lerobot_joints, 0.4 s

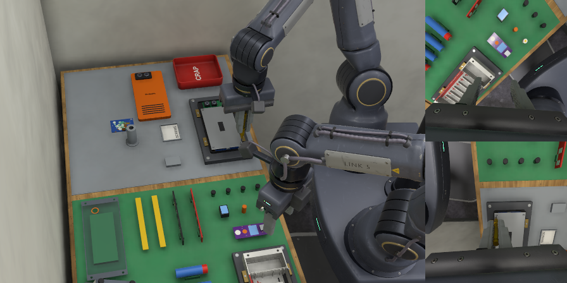R joints -1 17 33 112 -28 68 -55, 354 -96 90, 0 0 -100, 98 22 0, 7. L joints -27 -2 -6 119 -20 72 -14, 311 178 121, 0 0 -100, -68 -73 0, 54. Torso joints 398. Base. Camera 512 827 1069, -7 -67 -74, -100 5 4
{"right_j1.pos": -1.2, "right_j2.pos": 17.0, "right_j3.pos": 32.6, "right_j4.pos": 112.2, "right_j5.pos": -27.6, "right_j6.pos": 67.7, "right_j7.pos": -55.1, "right_grip.pos": 7, "left_j1.pos": -27.2, "left_j2.pos": -1.6, "left_j3.pos": -6.0, "left_j4.pos": 118.6, "left_j5.pos": -19.8, "left_j6.pos": 71.7, "left_j7.pos": -13.9, "left_grip.pos": 49, "t1.pos": 397.5, "forward.pos": 0.0, "left.pos": 0.0, "turn_left.pos": 0.0}

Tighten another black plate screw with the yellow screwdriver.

{"right_j1.pos": -7.0, "right_j2.pos": 16.4, "right_j3.pos": 25.1, "right_j4.pos": 112.4, "right_j5.pos": -26.0, "right_j6.pos": 66.0, "right_j7.pos": 0.6, "right_grip.pos": 4, "left_j1.pos": -27.2, "left_j2.pos": -1.6, "left_j3.pos": -6.0, "left_j4.pos": 118.5, "left_j5.pos": -19.8, "left_j6.pos": 71.7, "left_j7.pos": -13.9, "left_grip.pos": 49, "t1.pos": 397.6, "forward.pos": 0.1, "left.pos": 0.0, "turn_left.pos": 0.0}
